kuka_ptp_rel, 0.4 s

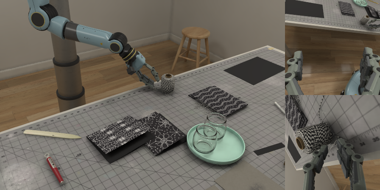R joints 2 4 79 12 -39 -101, 529 -252 38, 68 8 -73, -72 -8 -68, 20. L joints 22 34 73 86 -77 123, 564 331 263, 42 -73 -53, -77 -60 22, 104. Torso joints 622. Camera 665 -1280 635, -15 83 -54, 98 19 2

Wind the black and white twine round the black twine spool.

R: PTP_REL {A1 -0.72, A2 0.07, A3 1.69, A4 -0.21, A5 -0.93, A6 0.37}
L: PTP_REL {A1 -0.05, A2 0.03, A3 0.07, A4 0.03, A5 0.02, A6 0.02}
